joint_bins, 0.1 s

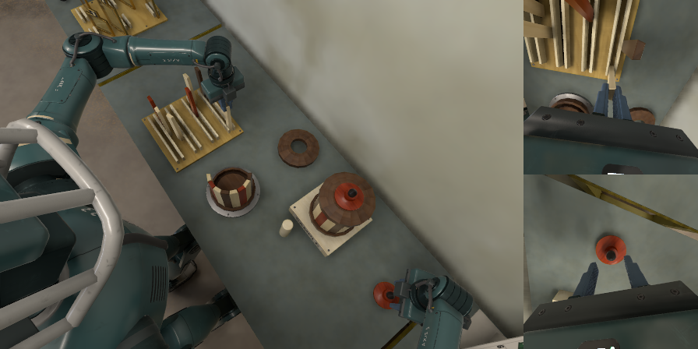R joints 96 46 -124 65 -72 65 -109, 548 -392 74, 0 0 -100, -84 -54 0, 47. L joints 76 56 -79 93 -98 90 124, 487 314 136, -1 0 -100, 100 -4 -1, 9. Torso joints 339. Base. Camera 256 -169 871, 24 30 -93, 81 -58 2

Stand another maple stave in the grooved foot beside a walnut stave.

128 128 128 128 128 128 128 109 131 129 130 129 130 132 129 1 128 128 128 128
